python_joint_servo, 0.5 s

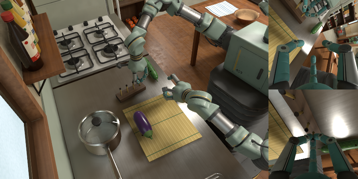R joints -44 138 36 95 -82 85 -26, 501 -335 978, 0 0 -100, -84 -54 0, 4, tips 0 -10 147, 8 4 147, -9 4 147. L joints 82 18 -73 101 -86 56 -42, 426 -166 1023, -18 -87 -47, -10 -46 88, 58, tips 0 37 147, 32 -19 147, -32 -18 147. Torso joints 280. Base. Camera 898 358 1770, -32 -60 -73, -83 55 -9
right.servo_j([-0.767, 2.401, 0.629, 1.655, -1.437, 1.477, -0.458])
right.gripper.move(0.004)
right.move_thumb(0.000, -0.010, 0.147)
right.move_index(0.008, 0.004, 0.147)
right.move_middle(-0.009, 0.004, 0.147)
left.servo_j([1.427, 0.307, -1.267, 1.765, -1.500, 0.978, -0.727])
left.gripper.move(0.058)
left.move_thumb(0.000, 0.037, 0.147)
left.move_index(0.032, -0.019, 0.147)
left.move_middle(-0.032, -0.018, 0.147)
torso.move(0.280)
base.move(0.000, 0.000, 0.000)

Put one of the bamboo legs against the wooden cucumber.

right.servo_j([-0.707, 2.420, 0.623, 1.620, -1.413, 1.555, -0.517])
right.gripper.move(0.000)
right.move_thumb(0.000, -0.008, 0.146)
right.move_index(0.006, 0.002, 0.146)
right.move_middle(-0.006, 0.003, 0.145)
left.servo_j([1.427, 0.308, -1.267, 1.766, -1.501, 0.978, -0.726])
left.move_thumb(0.000, 0.037, 0.146)
left.move_index(0.032, -0.019, 0.146)
left.move_middle(-0.032, -0.018, 0.146)
